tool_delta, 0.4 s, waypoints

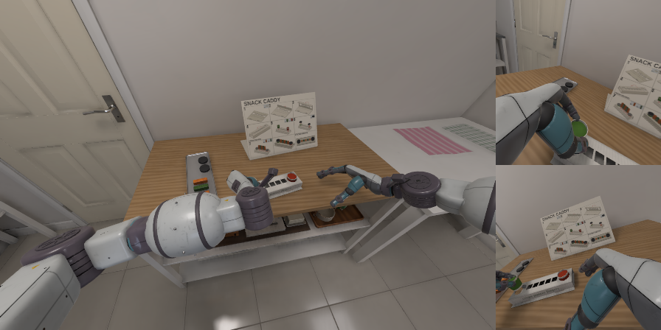R 311 505 413, -77 64 -1, -1 0 100, 119, tips 21 -14 152, 30 128 154, 6 130 155. L 10 496 435, 38 70 61, 85 0 -53, 23, tips 22 -28 153, 22 -86 154, 9 -56 79. Camera 1390, 0 68 73, 100 0 0

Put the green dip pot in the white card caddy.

R500500500t500500500i500501500m500500500 L498501502500500500485t501491499i501508499m500500500
